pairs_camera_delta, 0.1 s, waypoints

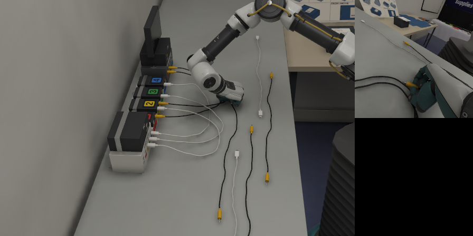R 194 -62 1630, 2 53 85, 98 -17 9, 0, tips 18 35 106, 19 56 108, 6 44 66, -10 41 59, -21 40 53. Base. Camera 1815, -8 -78 -62

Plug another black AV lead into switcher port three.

position x=+0 y=+0 z=+0 rotation rx=-0.2 ry=+0.2 rz=-0.5 grip=+1 thumb thumb_x=+0 thumb_y=+3 thumb_z=-1 index index_x=+1 index_y=-3 index_z=-1 middle middle_x=+0 middle_y=+0 middle_z=-1 ring ring_x=+0 ring_y=+0 ring_z=+0 little little_x=+1 little_y=-1 little_z=+1 | base forward=+0 left=+0 turn_left=+0.0
